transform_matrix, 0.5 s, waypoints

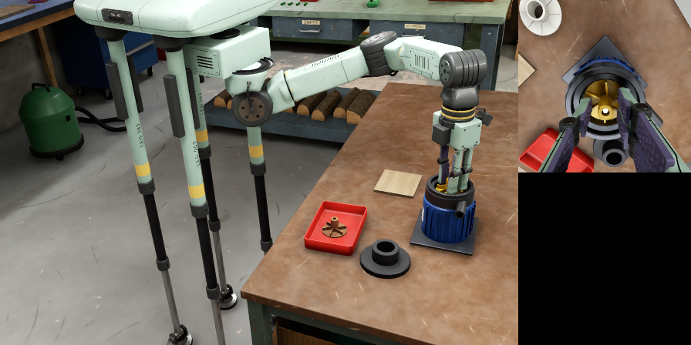R 791 -38 140, 0 0 -100, 87 -49 0, 31. Base. Camera 1107 -1028 752, -56 66 -50, 79 61 -8
matrix: 0.485 0.874 0.002 0.791 0.874 -0.485 0.002 -0.038 0.002 0.001 -1.000 0.140; gripper: 0.031
base: 0.000 0.000 0.000

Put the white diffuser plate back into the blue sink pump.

matrix: 0.483 0.872 0.078 0.774 0.874 -0.486 0.020 0.000 0.055 0.059 -0.997 0.178; gripper: 0.039
